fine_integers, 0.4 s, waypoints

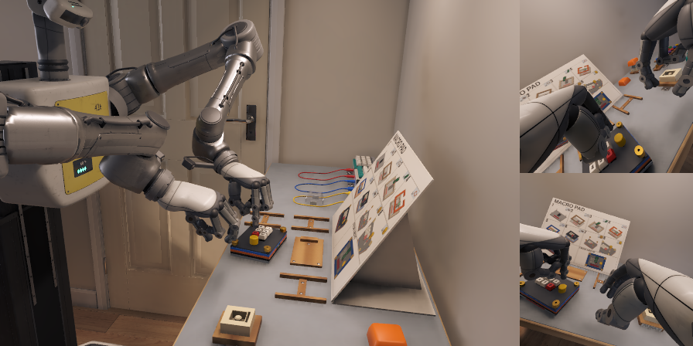R 497 -163 103, 23 33 -92, 97 -12 20, 30, tips 15 28 134, 26 74 135, 7 74 135, -11 44 71. L 550 -43 83, 26 -22 -94, -86 38 -33, 0, tips 23 -49 87, 18 -53 135, 7 -47 81, -11 -43 72. Base. Camera 708 -917 481, -16 94 -30, 98 18 2
49660,-16313,10298,-22052,-20244,-6128,2979,1477,2769,13446,2606,7376,13543,685,7359,13521,-1067,4364,7103,55007,-4261,8330,-16191,25221,-5089,0,2263,-4868,8706,1833,-5300,13486,655,-4719,8107,-1104,-4344,7155,0,0,0

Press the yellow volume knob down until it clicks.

49663,-16332,10293,-22052,-20244,-6129,2940,1492,2762,13444,2603,7383,13542,688,7367,13518,-1065,4363,7112,54813,-4350,6138,-16184,25221,-5083,0,2285,-4797,8672,1821,-5120,13442,652,-4717,8066,-1106,-4340,7128,-6,-3,-2
